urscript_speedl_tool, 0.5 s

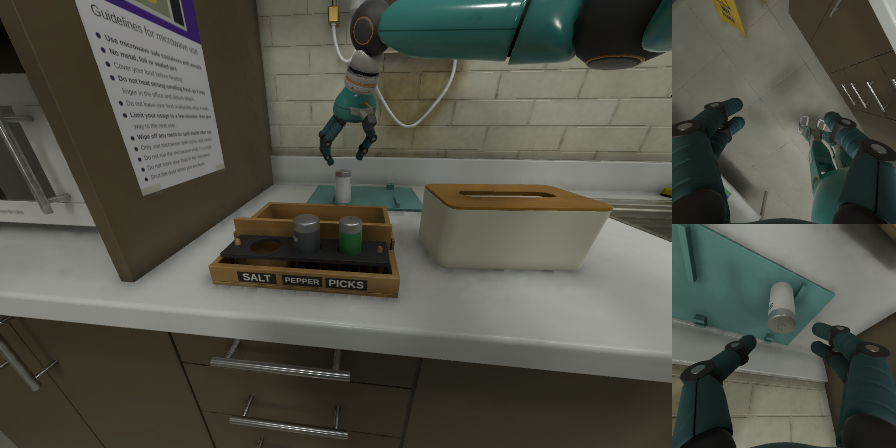R 21 76 570, -16 89 42, -93 1 -38, 61, tips 0 -40 146, 12 39 146, -12 38 147. L -422 -39 -144, -20 96 18, 72 2 70, 90, tips 0 54 145, 12 -53 146, -12 -53 147. Base. Head -34 24. Camera 1074, 0 41 91, 100 0 0

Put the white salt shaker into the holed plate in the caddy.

speedl(in_tool([0.000, -0.002, 0.013, 0.01, -0.01, 0.00]), a=5) # right
rq_move(135) # right
set_thumb([0.000, 0.005, 0.000]) # right
set_index([0.000, -0.004, 0.000]) # right
set_middle([0.000, -0.006, 0.000]) # right
speedl(in_tool([0.000, 0.000, 0.000, 0.00, 0.00, 0.00]), a=5) # left
rq_move(73) # left
set_thumb([0.000, 0.000, 0.000]) # left
set_index([0.000, 0.000, 0.000]) # left
set_middle([0.000, 0.000, 0.000]) # left
set_base([0.000, 0.000, 0.000])
set_head([0.00, 0.00])
